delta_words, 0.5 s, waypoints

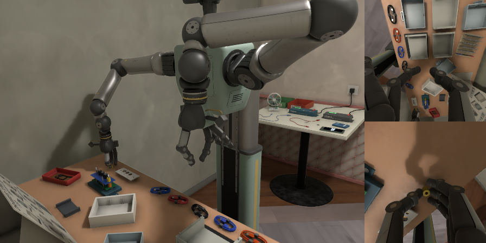R -408 614 1252, 0 100 7, -1 -7 100, 10, tips 0 -13 144, 23 11 146, 0 15 147, -23 11 146. L 23 300 625, 0 100 -1, -79 -1 -61, 18, tips 0 18 145, 23 -103 129, 0 -17 147, -23 -103 129. Base. Camera 645, -2 30 95, 100 5 0

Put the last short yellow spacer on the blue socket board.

R left 3 up 82 near 13 cw 1 close 10t500505499i500499499m500493497r500498500 L right 0 tipaway 0 open 1t500500500i500500500m500499500r500500500 B500500500
